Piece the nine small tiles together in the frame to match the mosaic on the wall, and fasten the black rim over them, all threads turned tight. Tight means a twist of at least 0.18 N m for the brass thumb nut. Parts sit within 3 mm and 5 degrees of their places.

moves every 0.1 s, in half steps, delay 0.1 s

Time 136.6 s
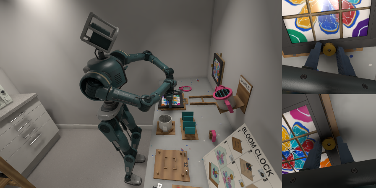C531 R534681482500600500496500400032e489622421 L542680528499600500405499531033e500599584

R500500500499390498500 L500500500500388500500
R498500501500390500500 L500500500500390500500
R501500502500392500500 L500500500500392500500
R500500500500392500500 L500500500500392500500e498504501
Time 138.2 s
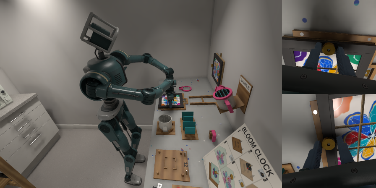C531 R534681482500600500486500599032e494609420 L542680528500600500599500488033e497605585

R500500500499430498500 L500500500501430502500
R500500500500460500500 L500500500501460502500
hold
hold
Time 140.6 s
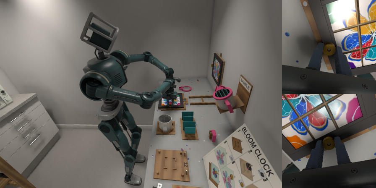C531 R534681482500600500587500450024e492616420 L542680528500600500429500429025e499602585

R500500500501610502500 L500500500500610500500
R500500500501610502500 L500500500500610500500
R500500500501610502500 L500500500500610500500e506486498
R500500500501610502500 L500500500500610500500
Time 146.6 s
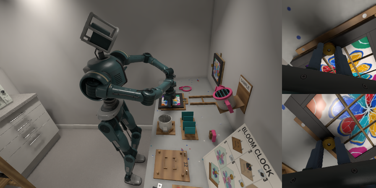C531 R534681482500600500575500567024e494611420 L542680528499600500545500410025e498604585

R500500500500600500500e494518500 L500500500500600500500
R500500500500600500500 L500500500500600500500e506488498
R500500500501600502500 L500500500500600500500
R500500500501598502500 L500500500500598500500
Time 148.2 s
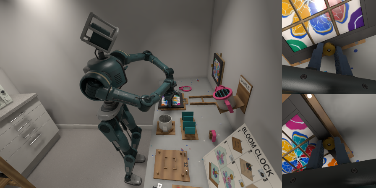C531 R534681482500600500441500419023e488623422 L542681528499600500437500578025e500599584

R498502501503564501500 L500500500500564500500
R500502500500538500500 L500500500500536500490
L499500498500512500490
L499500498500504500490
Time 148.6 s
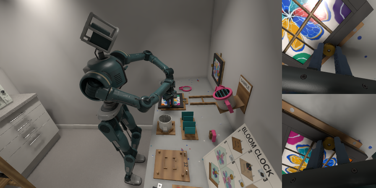C531 R534681482499600500415500447023e487625423 L542681528500600500471500596023e500599584

hold
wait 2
R502502499500518500500 L499500498500516500500
R502502499500532500500 L499500498500530500500e502494499
R502502499500536500500 L499500498500536500500
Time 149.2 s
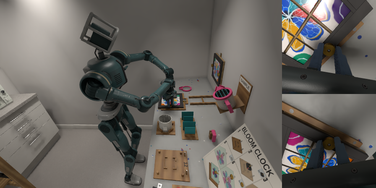C531 R534681482499600500411499453024e487626423 L542681528500600500478500598023e500598584

R502502499502534499500 L499500498500536500500
R503500501502524499500 L499500498500524500500
hold
hold
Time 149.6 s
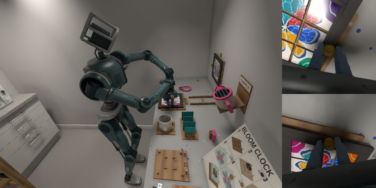C531 R534681482499600500404499471024e486627423 L542681528500600500496500600024e501598584

L499500498498518501500
L499500498498532501500
L502500499500538500500
L502500499500536500500
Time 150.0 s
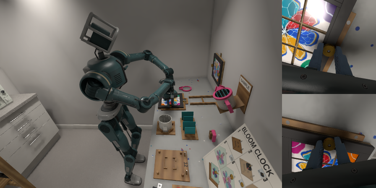C531 R534681482499600500404499471024e486627424 L542681529499600500507500600025e500598584

L501500497500522500500
hold
hold
R503500501499500498511 L501500497497502499511
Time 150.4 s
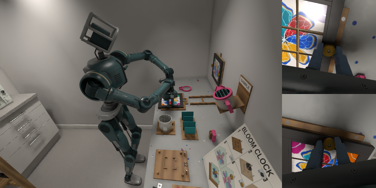C531 R534681482499600500404499472024e486627424 L542681529499600501523500597025e501598584

hold
L501500497500500500500
hold
R498496501500500500505 L501494502500500500504
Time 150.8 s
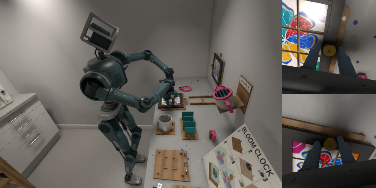C531 R534681482500600500404500472035e486627424 L542681528500600500524500597036e501598584

R498466501 L501466502
R500432500500500500529e509484494 L500434500500500500530
R497418497500496500500 L497418503500496500500
R493418494500490500500 L496418510500490500500
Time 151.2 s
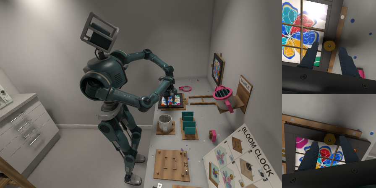C531 R534674482500600500404500472049e487625423 L542673528500600500524500597049e500595585

R483434485500478500500 L491434521500478500500
R474456478500468500500e512474454 L484456530501468502500
R469480471500460500500e511466442 L478478537501460502500e471484531
R466494469500456500500e504476445 L478494541500456500500
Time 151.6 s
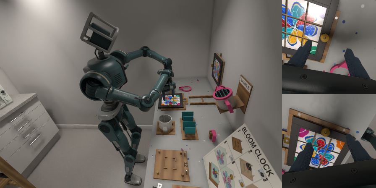C531 R531659479501600500409501458069e490620417 L540659532500600500509500600070e496589591

R466500470501460502500e495494455 L479502539500460500500
R471502475501464502500 L481502533500464500500
R480502482500474500500 L488500524500474500500
R490500491498486501500 L494500513500486500500
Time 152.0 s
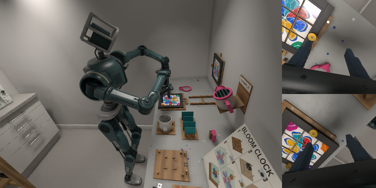C531 R524659472500600501427500432069e489617406 L536658541500600500478500598070e489588597

R497500497 L498500505
hold
R500500500500500500500 L500500500
R500500500
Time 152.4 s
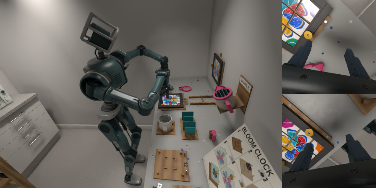C531 R522659471500600500431500428069e489617405 L535658543500600500472500596070e487588598

hold
hold
hold
hold
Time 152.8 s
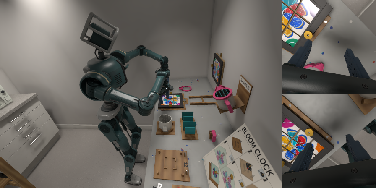C531 R522659471500600500431500427069e489617405 L535658542500600500472500596070e487588598

hold
hold
hold
hold
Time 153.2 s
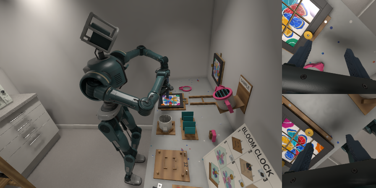C531 R522659471500600500431500427069e489617405 L535658542500600500472500596070e487588598

done
